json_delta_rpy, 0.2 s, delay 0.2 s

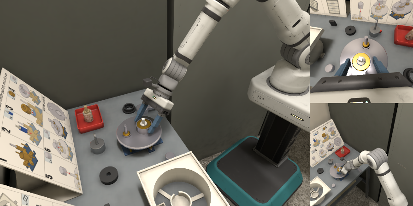R 674 -197 74, 66 4 -75, 7 -100 0, 69. Base. Camera 975 290 633, -46 -63 -63, -80 60 -3

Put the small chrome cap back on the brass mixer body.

{"arm": {"position": {"x": -0.1, "y": 0.1, "z": 2.2}, "grip": 0.73}}
